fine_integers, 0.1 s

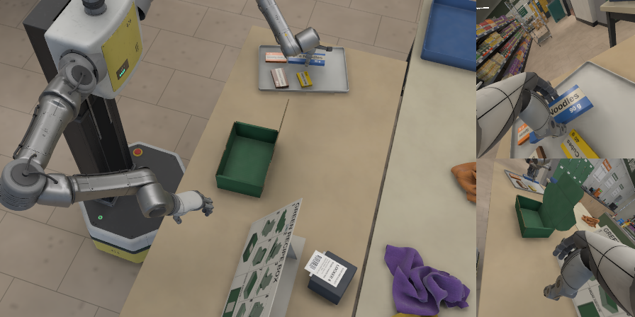R 498 -364 193, -1 1 -100, 64 77 1, 69, tips 12 8 134, 25 94 135, 7 94 135, -11 95 131. L 633 533 67, 1 1 -100, 22 -98 -1, 51, tips 13 -15 134, 25 -83 135, 7 -83 135, -11 -83 132. Base. Camera 906 -1062 1713, -19 52 -83, 94 35 1
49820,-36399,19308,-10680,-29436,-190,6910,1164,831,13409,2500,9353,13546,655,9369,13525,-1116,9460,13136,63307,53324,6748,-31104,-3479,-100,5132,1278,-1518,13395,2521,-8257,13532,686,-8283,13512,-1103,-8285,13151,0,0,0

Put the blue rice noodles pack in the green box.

49802,-36465,19275,-10681,-29435,-185,6897,1172,776,13405,2497,9350,13548,654,9384,13527,-1119,9497,13135,61450,47910,9494,-31386,-190,-11,3632,1369,-3315,13145,2412,-7255,13428,583,-7680,13410,-1104,-8065,13130,-6,-8,1
